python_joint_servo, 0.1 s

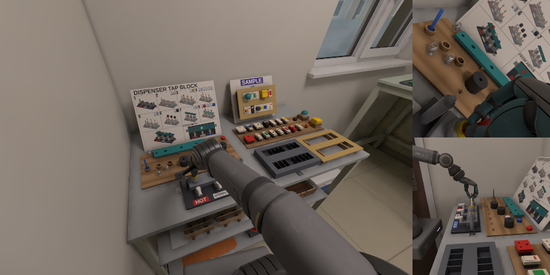R joints -7 -21 11 127 -3 37 11, 396 113 85, 0 0 -100, 99 15 0, 1, tips 13 33 104, 18 46 105, 3 46 105. Torso joints 414. Camera 24 142 539, 77 -15 -62, -20 -98 0
arm.servo_j([-0.117, -0.362, 0.185, 2.224, -0.050, 0.638, 0.195])
arm.gripper.move(0.001)
arm.move_thumb(0.013, 0.033, 0.104)
arm.move_index(0.018, 0.046, 0.105)
arm.move_middle(0.003, 0.046, 0.105)
torso.move(0.414)

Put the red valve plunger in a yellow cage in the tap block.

arm.servo_j([-0.122, -0.359, 0.180, 2.223, -0.046, 0.636, 0.183])
arm.gripper.move(0.000)
arm.move_middle(0.003, 0.045, 0.104)
